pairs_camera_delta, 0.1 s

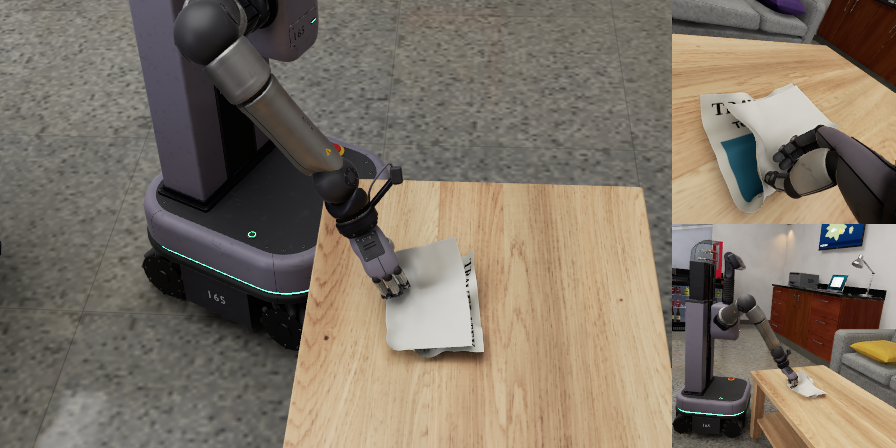R 100 85 1763, 34 46 82, 29 78 -56, 13, tips 13 27 105, 18 52 105, 4 52 105, -11 53 103. Camera 1699, -5 -74 -67

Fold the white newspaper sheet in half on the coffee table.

position x=-1 y=+3 z=+3 grip=+1 thumb thumb_x=+0 thumb_y=-1 thumb_z=+0 index index_x=+0 index_y=+0 index_z=+0 ring ring_x=+0 ring_y=+0 ring_z=+0
